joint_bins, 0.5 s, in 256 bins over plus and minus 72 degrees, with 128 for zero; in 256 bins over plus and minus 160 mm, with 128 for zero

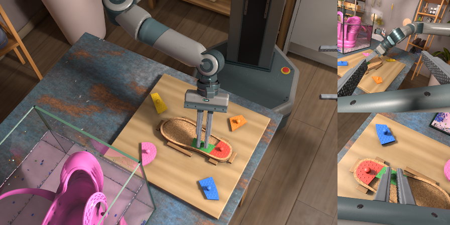R joints 80 21 -96 97 -138 71 79, 739 -24 59, 61 8 -79, 13 -99 0, 13. L joints 15 58 -6 108 -42 62 -44, 531 269 260, 20 -98 -7, -90 -21 38, 128. Torso joints 642. Camera 1275 127 1124, -49 -23 -84, -32 95 -7

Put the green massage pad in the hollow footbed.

129 128 128 128 129 129 128 55 128 128 128 128 128 128 128 255 128
